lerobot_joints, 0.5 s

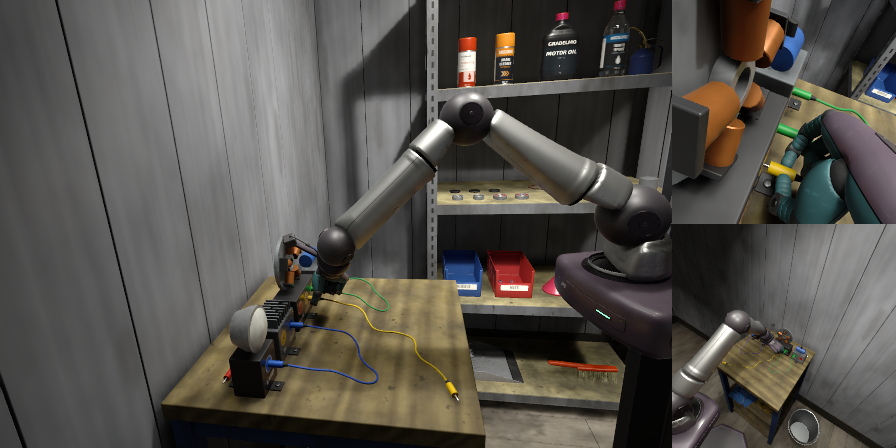R joints 18 57 18 76 108 -58 -30, 663 -202 39, 35 -10 -93, -27 -96 0, 0, tips 17 35 106, 19 55 108, 7 45 63, -10 43 56, -22 42 51. Torso joints 699. Base. Camera 625 691 498, -3 -96 -29, -100 5 -7
{"j1.pos": 18.2, "j2.pos": 57.2, "j3.pos": 17.8, "j4.pos": 76.3, "j5.pos": 108.1, "j6.pos": -57.8, "j7.pos": -30.0, "grip.pos": 0, "thumb_x.pos": 17.0, "thumb_y.pos": 35.0, "thumb_z.pos": 105.9, "index_x.pos": 18.7, "index_y.pos": 55.3, "index_z.pos": 107.8, "middle_x.pos": 6.7, "middle_y.pos": 44.8, "middle_z.pos": 62.7, "ring_x.pos": -10.1, "ring_y.pos": 43.4, "ring_z.pos": 55.6, "little_x.pos": -21.8, "little_y.pos": 41.6, "little_z.pos": 50.5, "t1.pos": 699.5, "forward.pos": 0.0, "left.pos": 0.0, "turn_left.pos": 0.0}

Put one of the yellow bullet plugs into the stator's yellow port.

{"j1.pos": 18.1, "j2.pos": 58.2, "j3.pos": 18.0, "j4.pos": 74.3, "j5.pos": 108.5, "j6.pos": -58.3, "j7.pos": -31.1, "grip.pos": 1, "thumb_x.pos": 21.8, "thumb_y.pos": 56.0, "thumb_z.pos": 93.5, "index_x.pos": 23.6, "index_y.pos": 35.8, "index_z.pos": 93.5, "middle_x.pos": 6.7, "middle_y.pos": 44.8, "middle_z.pos": 62.6, "ring_x.pos": -10.0, "ring_y.pos": 43.0, "ring_z.pos": 55.6, "little_x.pos": -21.1, "little_y.pos": 40.8, "little_z.pos": 51.3, "t1.pos": 699.4, "forward.pos": 0.1, "left.pos": 0.0, "turn_left.pos": 0.0}
